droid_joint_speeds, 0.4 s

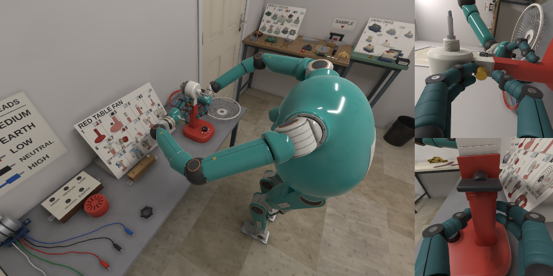R joints 95 43 -101 67 19 46 150, 575 41 111, 0 97 -26, 100 0 -1, 33, tips 0 -25 145, 12 24 146, -12 25 146. L joints 67 54 -48 71 -17 63 86, 574 92 208, 2 -100 0, -6 0 -100, 26, tips 0 22 145, 12 -21 146, -12 -21 147. Torso joints 433. Base. Camera 88 746 796, 34 -61 -71, -86 -51 2

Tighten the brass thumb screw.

[0.00, 0.00, 0.00, 0.00, 0.00, 0.00, 0.00, 0.86, 0.000, 0.000, 0.000, 0.000, 0.000, 0.000, 0.000, 0.000, 0.000, 0.24, 0.15, -0.50, 0.03, 0.46, -0.06, 1.90, 0.92, 0.000, -0.027, 0.000, 0.000, 0.027, 0.000, 0.000, 0.024, 0.000, 0.000, 0.000, 0.000, 0.000]
